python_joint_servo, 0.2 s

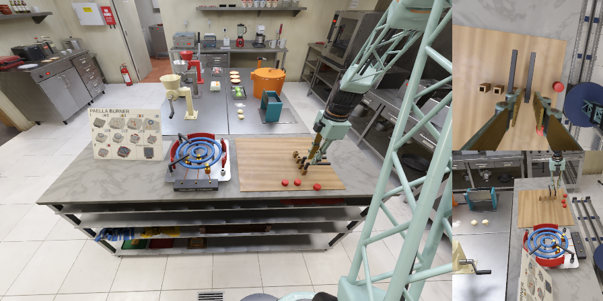R joints 22 33 115 2 33 66, 660 -248 129, 0 2 -100, -100 0 0, 28. Torso joints 169. Camera 64 208 726, 75 -2 -67, -3 -100 0
arm.servo_j([0.387, 0.570, 2.006, 0.043, 0.571, 1.146])
arm.gripper.move(0.028)
torso.move(0.169)

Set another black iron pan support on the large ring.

arm.servo_j([0.384, 0.584, 2.013, 0.036, 0.548, 1.154])
